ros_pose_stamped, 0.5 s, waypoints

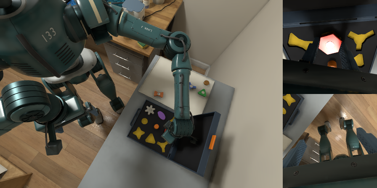R 353 9 293, 0 0 -100, 0 -100 0, 110. L 533 314 54, 0 0 -100, 30 -95 0, 44. Base. Camera 517 155 731, -32 18 -93, 47 88 1
right_pose: {position: {x: 0.3525, y: 0.0093, z: 0.2925}, orientation: {x: -1.000, y: 0.000, z: 0.000, w: 0.000}}
right_gripper: {position: 0.1100}
left_pose: {position: {x: 0.5328, y: 0.3141, z: 0.0545}, orientation: {x: 0.989, y: 0.151, z: -0.001, w: 0.002}}
left_gripper: {position: 0.0439}
base: {forward: 0.0000, left: 0.0000, turn_left: 0.000}

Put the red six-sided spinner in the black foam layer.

right_pose: {position: {x: 0.3523, y: 0.0093, z: 0.2927}, orientation: {x: -1.000, y: 0.000, z: 0.000, w: 0.000}}
left_pose: {position: {x: 0.5334, y: 0.3138, z: 0.0447}, orientation: {x: 0.989, y: 0.150, z: 0.000, w: 0.002}}
left_gripper: {position: 0.0342}
